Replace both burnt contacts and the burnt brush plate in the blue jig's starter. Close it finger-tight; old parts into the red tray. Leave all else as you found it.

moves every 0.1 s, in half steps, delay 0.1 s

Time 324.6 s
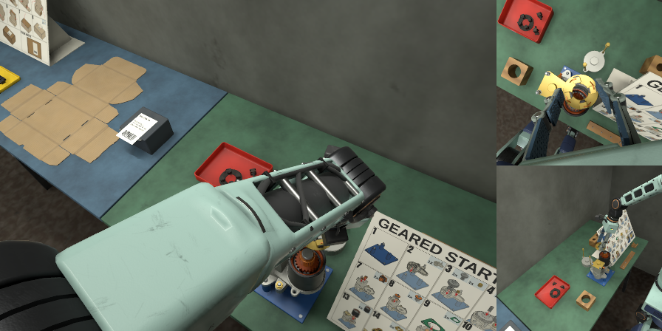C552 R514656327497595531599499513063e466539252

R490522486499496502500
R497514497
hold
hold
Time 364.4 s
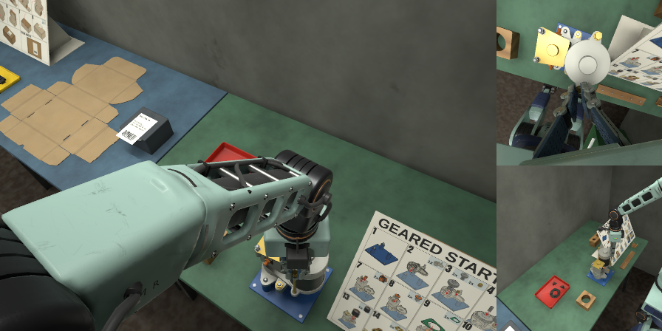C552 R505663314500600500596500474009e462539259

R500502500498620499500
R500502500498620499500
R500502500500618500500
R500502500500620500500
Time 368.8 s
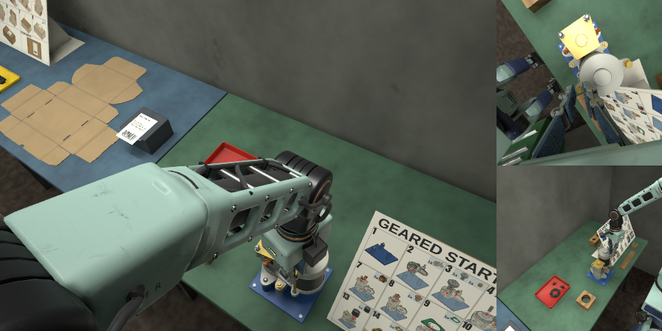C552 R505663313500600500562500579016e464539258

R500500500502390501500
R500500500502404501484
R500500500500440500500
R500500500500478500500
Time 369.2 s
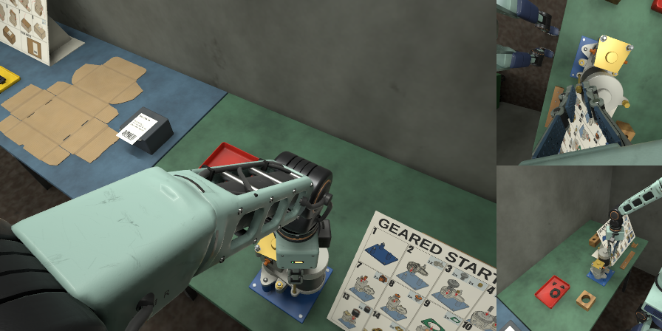C552 R505663314500600501496499600016e465539257

hold
R500500500500504500500
R500500500500526500500
R500500500500552500500
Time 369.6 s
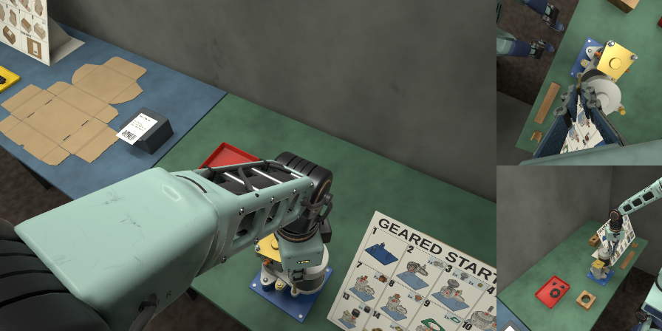C552 R505663314500600500490500599009e465539257

R500500500498582499500
R500500500498608499500
R500500500500616500500
R500500500500618500500
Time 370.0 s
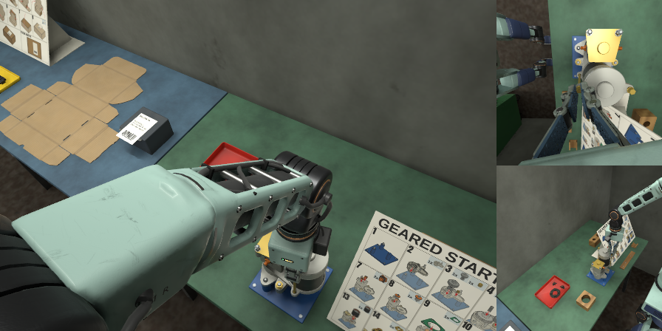C552 R505663314500600500554500584009e464539258

R500500500498618499500
R500500500498618499500
R500500500498618499500
R500500500500620500500
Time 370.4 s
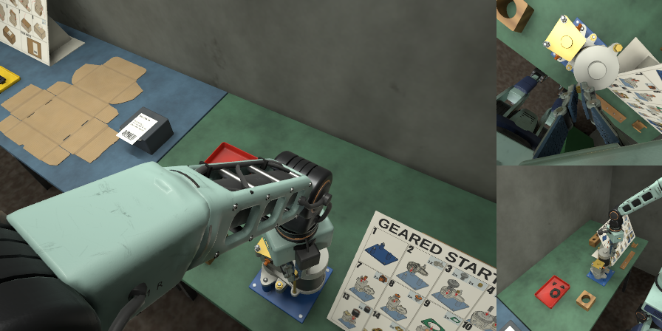C552 R505663314500600500599500511009e463539259

R500500500500620500500
R500500500500620500500
R500500500498618499500
R500500500498618499500
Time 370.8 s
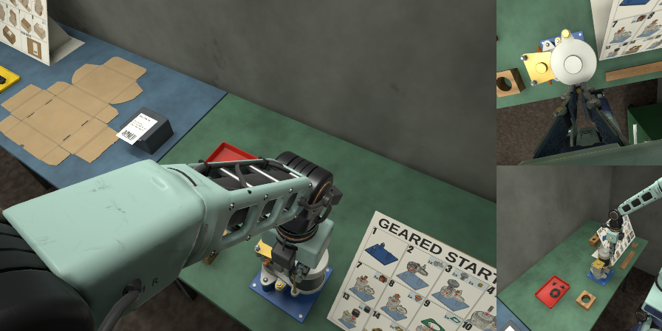C552 R505663314500600500571500429009e462539260

R500500500498618499500
R500500500500620500500
R500500500501618498500
R500500500499614497500
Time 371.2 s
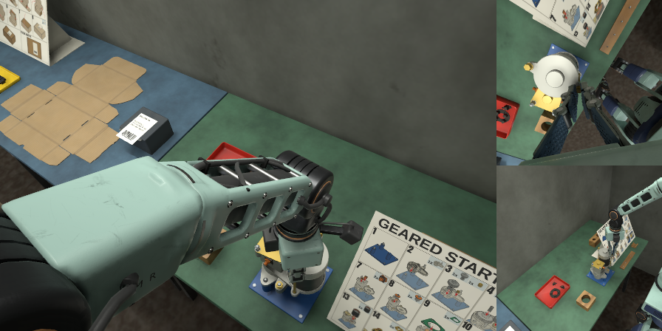C552 R505664314500600500488500401009e461539260

R500500500498592499500
R500500500500568500500
R500500500500536500500
R500500500500512500500
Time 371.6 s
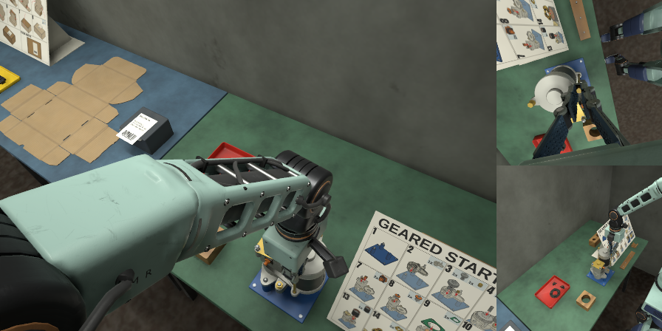C552 R505664314500600500433500426009e461539261

hold
hold
R500500500500500500511
hold
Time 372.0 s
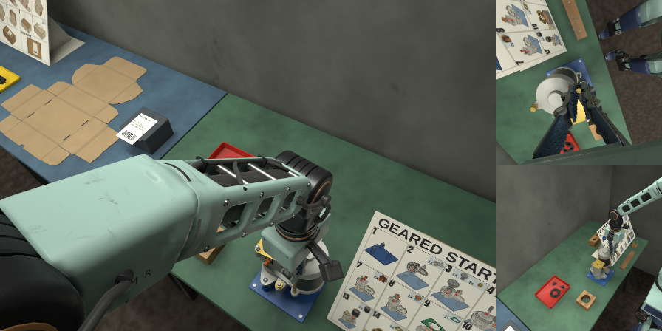C552 R505664314500600500432500427009e461539261

hold
hold
hold
hold
R500486500500498500500
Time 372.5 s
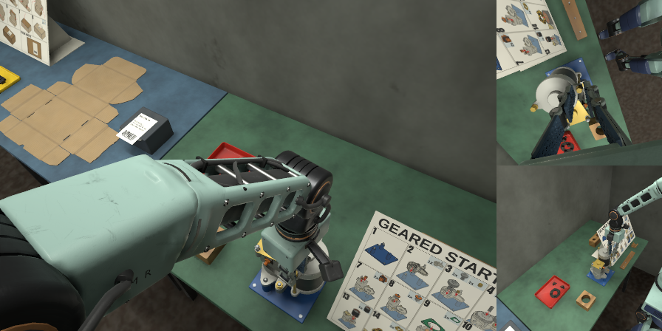C552 R505664314500600500432500427020e461539261

R500474500500494500500
R501476503500480500500
R504486506500460500500
R507492511500436500500
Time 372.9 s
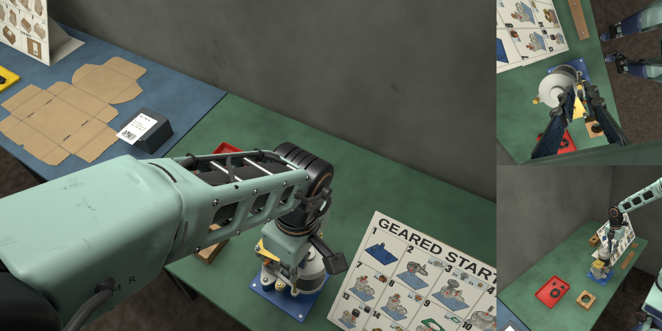C552 R505659314500600500444500417020e459538259

R510492514500416500500
R510490514499408502500
R510490514499404502500
R510492514502402501500e515502499
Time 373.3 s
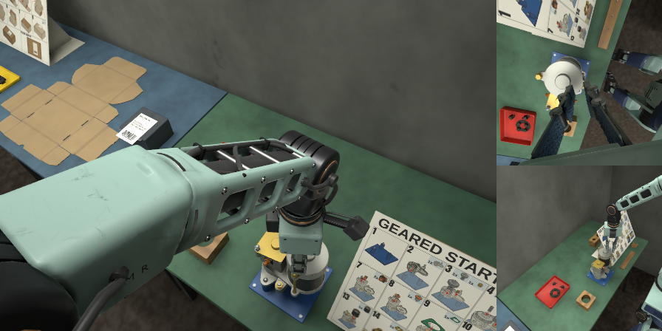C552 R507657317500600500508500400020e461539260

R510494514502404501500
R512496514500404500500
R511500518500402500500
R511500518502404501500
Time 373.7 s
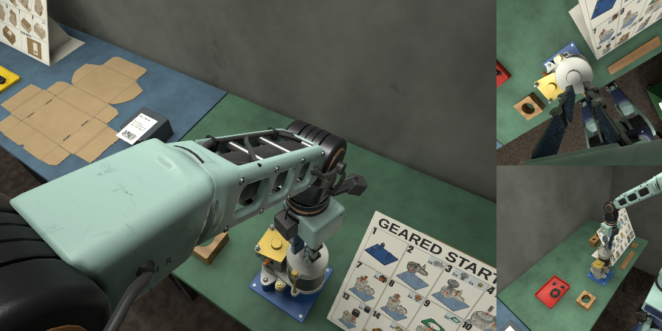C552 R510656321500600500572500431020e465539261

R512500514502404501500
R512500516500402500500
R512500516500404500500
R512500516500404500500
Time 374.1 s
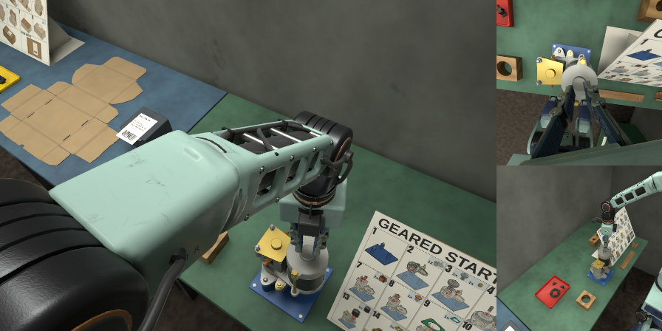C552 R512656324500600500600500497020e469541263

R512500516502404501500
R512500516502404501500
R512500516500404500500
R512500516500404500500
